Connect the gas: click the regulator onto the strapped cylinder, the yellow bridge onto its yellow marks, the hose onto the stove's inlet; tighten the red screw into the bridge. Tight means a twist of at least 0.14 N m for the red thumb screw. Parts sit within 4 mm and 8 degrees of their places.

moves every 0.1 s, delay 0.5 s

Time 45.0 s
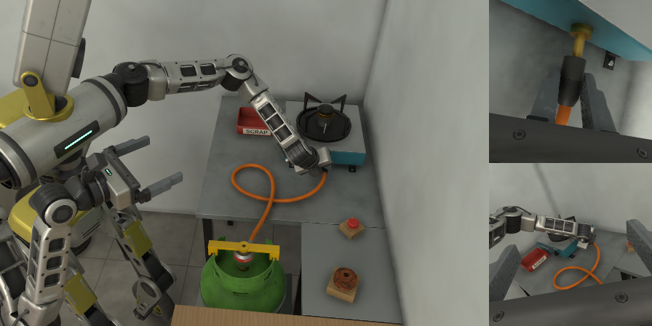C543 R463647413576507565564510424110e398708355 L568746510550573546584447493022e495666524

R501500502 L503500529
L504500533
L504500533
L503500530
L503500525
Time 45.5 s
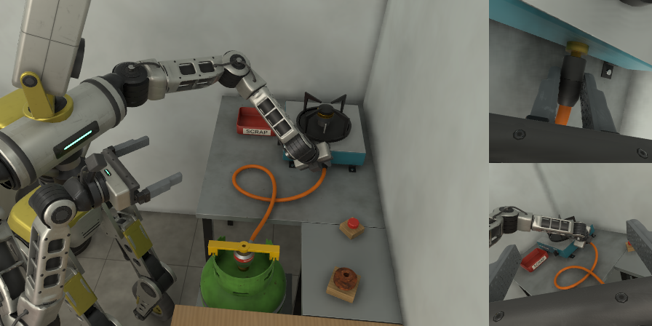C543 R463647413576507565564511424110e398708355 L569746513550575543585447493022e493665527

L502500519e503499496
L502500514
L501500510
R500500501 L501500508
hold
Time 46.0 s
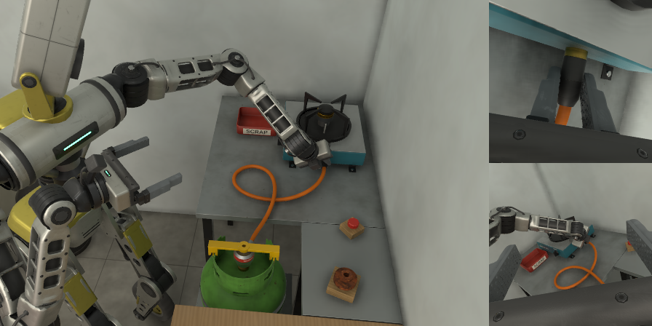C543 R463647412576507565564511424110e398708355 L569746515551576541585447493022e492665529

hold
L500501503
L500501498
R500500500 L500501497
hold
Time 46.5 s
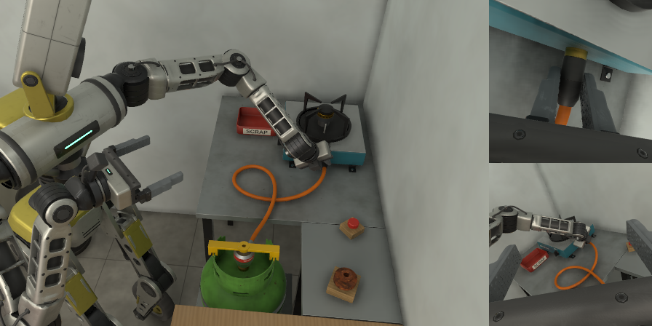C543 R463647413576507565564511424110e399708355 L569746515550574544584447493022e493665527

hold
hold
L500501497500500500522
hold
hold
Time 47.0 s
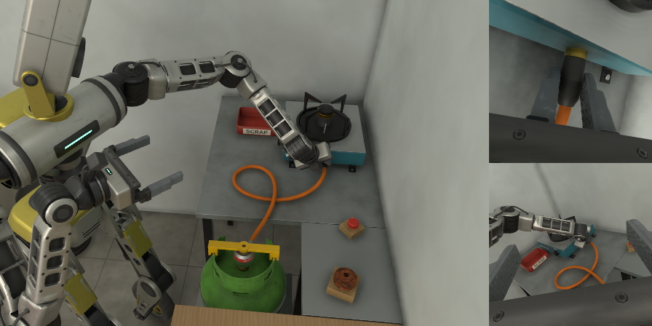C543 R463647413576507565564510424110e398708355 L569746515550573546584447493022e494665526

hold
L499498499
L497489497
L494478494500501500512
L493471488501503501500
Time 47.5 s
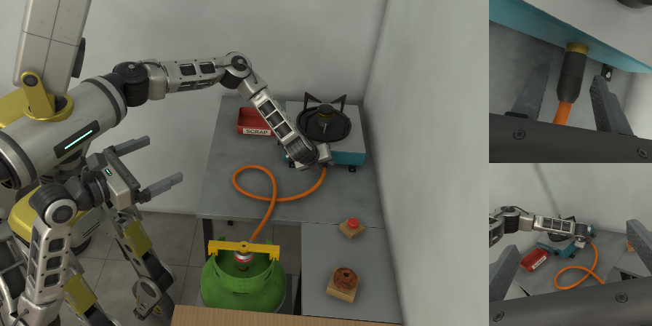C543 R463647413576507565564511424110e398708355 L569746514550573546584447493044e494665525

L495470482502506502500
L501480477504511503500
L505492475506515504500
L507498474507516505500
L507499473507516505500
L507499473507517504500e508497486
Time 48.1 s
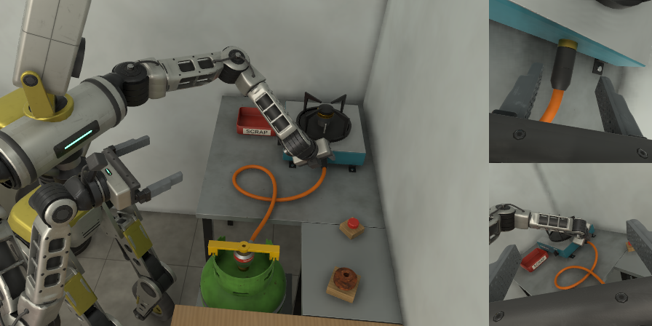C543 R463647413576507565564510424110e398708355 L567738511551573546584447491056e493662528

L507499474507517504500
L507498474507516505500
L506499473507516505500
L506499473506516504500
L506499473506516504500
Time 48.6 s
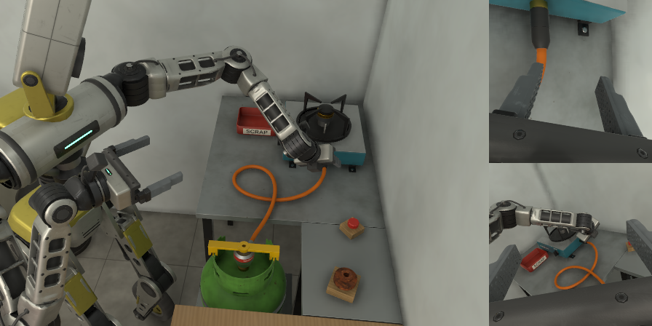C543 R463647413576507565564510424110e398708355 L569732497556573539582456464056e495661525

L507499473507516505500
L507499473507517505500
L506498473506517504500
L506498474506516504500
L506499473507516505500
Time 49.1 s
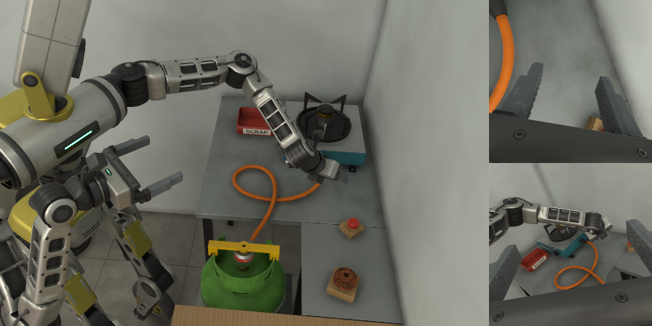C543 R463647413576507565564510424110e399708355 L572731483561573530569469435056e499660517

L506499473507516505500
L505499474506516504500e504495482
L505499476506515504500e503497483
L504499481505512503500e502500487
L503500486503508502500e501501491
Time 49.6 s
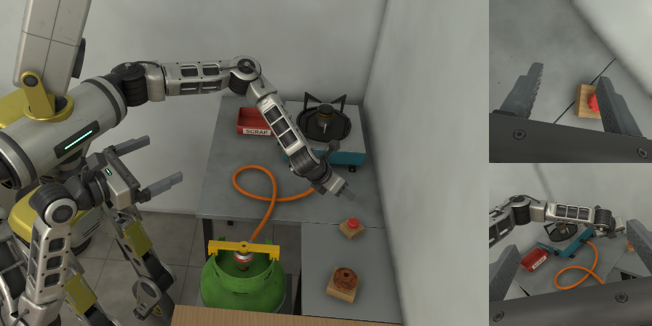C543 R463647413576507565564510424110e399708355 L576731468563575520547484413056e501660509

L502499493501504501500e500499496
hold
hold
L500501500500500500500
L500502500
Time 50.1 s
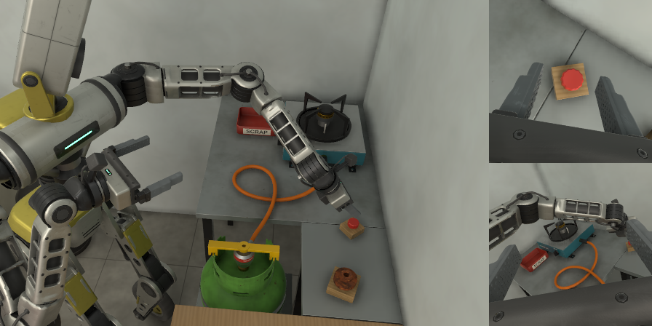C543 R463647413576507565564510424110e399708355 L579730454561578512522498402056e503659499

L502512501
L504524501
L506531501
L507531502
L506525502
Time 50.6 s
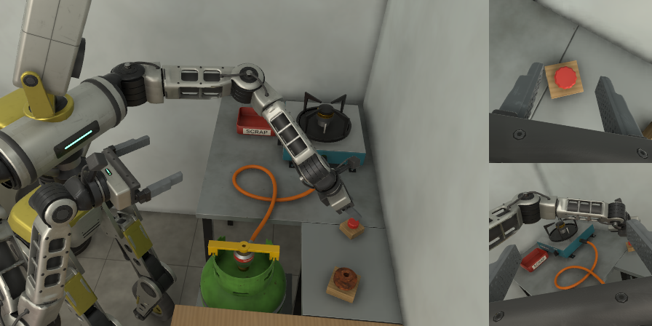C543 R463647413576507565564510424110e398708355 L579730453561579511518499402056e504659498

L505518501
L503510500
hold
hold
L500500500500500500471
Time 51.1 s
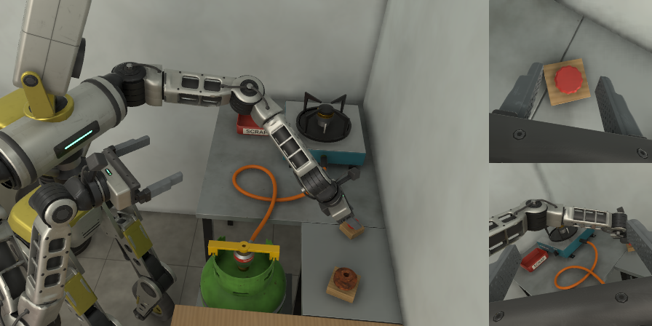C543 R463647413576507565564510424110e398708355 L582742453560579511518500402056e503666493

hold
hold
hold
hold
hold
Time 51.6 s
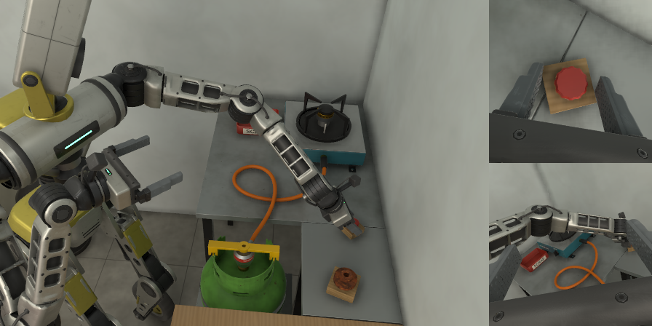C543 R463647413576507565564510424110e398708355 L583747453561579511518499402056e503670490

L500489500
L499477500
L493470498500502500500
L483472494500504500500
L470480490500507500500e500479522
L459489486500509501500
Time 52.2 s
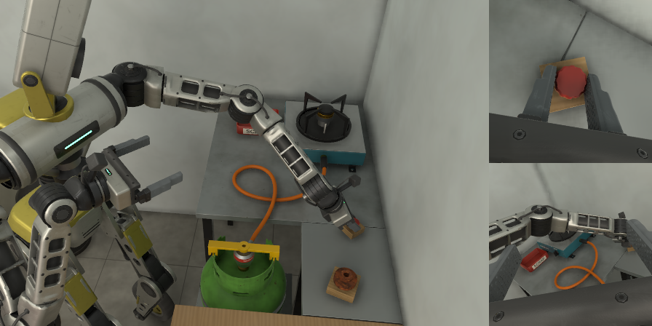C543 R463647413576507565564510424110e398708355 L583747453561579511518500402030e503670490

L453493484500511501500
L451493483500511500500
L450493482500511500500
L450493482500512500500
L450494482500512501500e499495505
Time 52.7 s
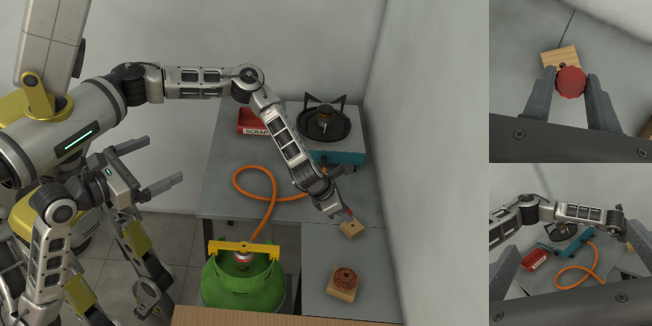C543 R463647413576507565564510424110e398708355 L573734450562579506510499401030e503660500

L450494482500511501500
L450493482500511500500
L450494483500512500500
L450494483500512500500e503499492
L451494483500511500500e503497487
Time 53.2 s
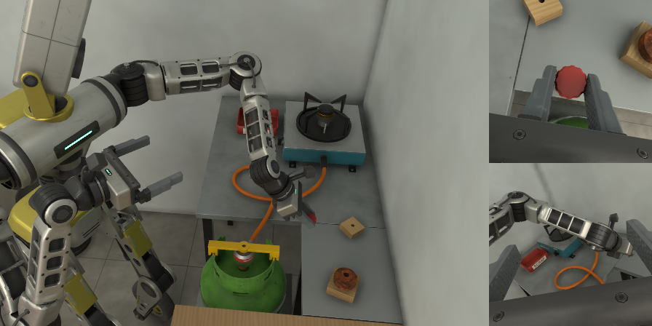C543 R463647413576507565564510424110e399708355 L546730441561579492488499401030e502656509

L454496483500510501500
L460501486500509501500
L475510492500506500500
L491516497
L499513499
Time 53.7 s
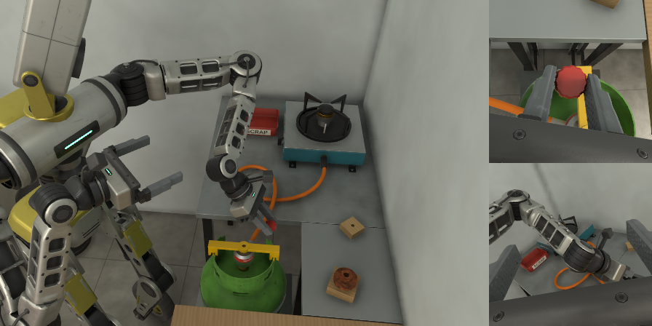C543 R463647413576507565564510424110e398708355 L519726431558578479467499406030e502655508

hold
hold
hold
hold
L500504501
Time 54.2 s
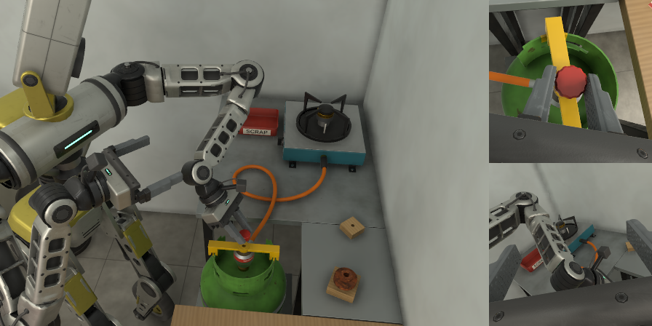C543 R463647413576507565564510424110e398708355 L504730426555579473457499410030e503658501

L499508501
L500509500
L500508500e501500497
L500508500e501500497
L500509500
hold
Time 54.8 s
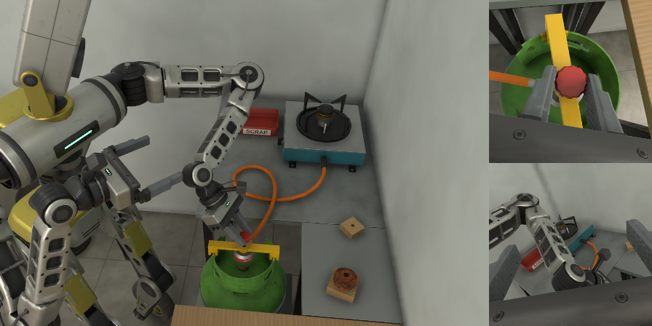C543 R463647413576507565564510424110e398708355 L504731427555579473457499410030e503659501

L500502501501500500500
hold
hold
L500501501501500500512
hold
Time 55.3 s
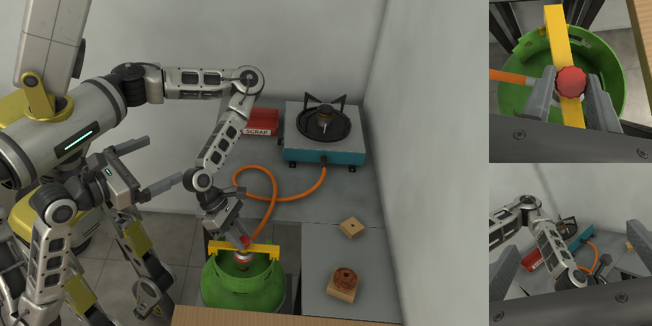C543 R463647413576507565564511424110e399708355 L504736426555579473457499410031e503661499

L500500500500500500500
hold
L500500500501500502500
L500500500502500506500
L501500500504500509500
L500501500507500513500
L499502500508500515500
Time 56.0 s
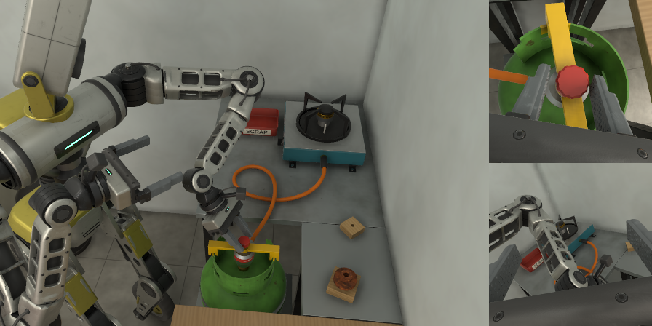C543 R463647413576507565564510424110e399708355 L504736427555579473457500410043e503661499

L499501500507500516500
L499501500507500516500
L499501500508500516500
L498500500508500516500e502494491
L498500501507500516500
